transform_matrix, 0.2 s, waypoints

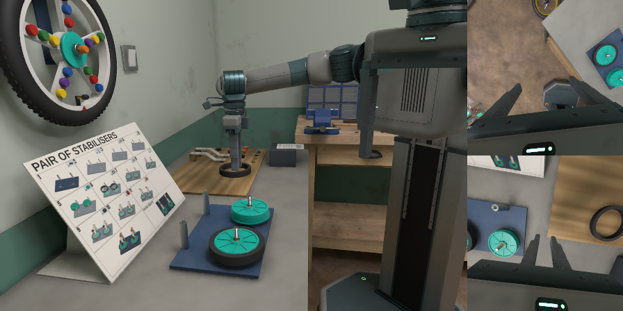R 496 -293 118, 1 0 -100, -69 -72 -1, 28. L 563 300 304, 0 0 -100, 26 -97 0, 128. Base. Camera 978 519 442, -48 -83 -29, -86 51 -4
right matrix: 0.719 -0.695 0.009 0.496 -0.695 -0.719 0.003 -0.293 0.005 -0.008 -1.000 0.118; gripper: 0.028
left matrix: 0.966 0.258 0.001 0.563 0.258 -0.966 0.002 0.300 0.002 -0.001 -1.000 0.304; gripper: 0.128
base: 0.000 0.000 0.000

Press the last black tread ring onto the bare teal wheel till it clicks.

right matrix: 0.718 -0.696 0.000 0.454 -0.696 -0.718 -0.001 -0.360 0.001 0.001 -1.000 0.117
left matrix: 0.966 0.258 0.001 0.562 0.258 -0.966 0.001 0.300 0.002 -0.001 -1.000 0.304
